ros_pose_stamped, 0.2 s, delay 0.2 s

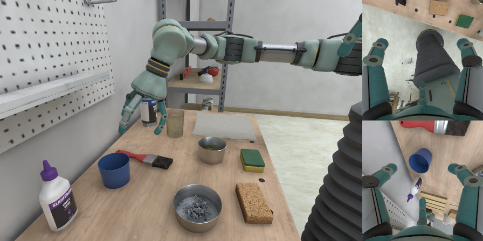R 646 -474 187, 40 -13 -91, -12 98 -19, 114, tips 0 -65 147, 56 33 147, -57 33 147. L 379 -55 395, 0 0 -100, 0 -100 0, 142, tips 0 82 147, 71 -41 147, -71 -41 147. Camera 808 2 415, -50 -76 -41, -84 55 1
right_pose: {position: {x: 0.6459, y: -0.4740, z: 0.1870}, orientation: {x: -0.077, y: 0.974, z: -0.080, w: 0.199}}
right_gripper: {position: 0.1144}
right_thumb: {thumb_x: 0.0000, thumb_y: -0.0653, thumb_z: 0.1468}
right_index: {index_x: 0.0562, index_y: 0.0326, index_z: 0.1470}
right_middle: {middle_x: -0.0566, middle_y: 0.0327, middle_z: 0.1470}
left_pose: {position: {x: 0.3794, y: -0.0553, z: 0.3949}, orientation: {x: -1.000, y: -0.001, z: 0.001, w: 0.000}}
left_gripper: {position: 0.1421}
left_thumb: {thumb_x: 0.0000, thumb_y: 0.0820, thumb_z: 0.1466}
left_index: {index_x: 0.0711, index_y: -0.0411, index_z: 0.1465}
left_middle: {middle_x: -0.0711, middle_y: -0.0410, middle_z: 0.1465}

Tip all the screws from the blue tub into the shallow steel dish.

finished: true
